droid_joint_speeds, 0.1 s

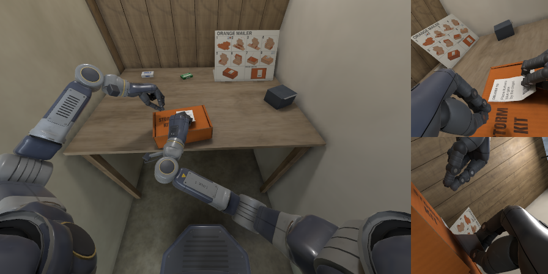R joints -33 32 -35 84 -72 -79 52, 530 85 100, 80 -33 -50, 57 16 80, 0, tips 15 39 124, 24 50 125, 5 49 123, -10 43 56, -22 41 51. L joints 52 77 -65 74 108 -69 -29, 578 192 134, 1 -37 -93, -65 70 -29, 0, tips 14 -41 123, 24 -48 125, 6 -50 125, -10 -41 61, -21 -40 55. Torso joints 420. Base. Head 0 50. Camera 110 4 497, 64 0 -77, 0 -100 0

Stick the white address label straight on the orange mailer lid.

[-0.02, 0.02, 0.00, -0.02, 0.00, -0.01, 0.00, 1.00, 0.000, 0.000, 0.000, 0.000, 0.000, 0.000, 0.000, 0.000, 0.000, 0.000, 0.000, 0.000, 0.000, 0.000, 0.000, -0.47, 0.10, -0.27, 0.08, -0.32, 0.29, 0.49, 1.00, 0.000, 0.000, 0.000, 0.000, 0.000, 0.000, 0.000, 0.000, 0.000, 0.000, 0.000, 0.000, 0.000, 0.000, 0.000, 0.000, 0.000, 0.000, 0.00, 0.00, 0.00]
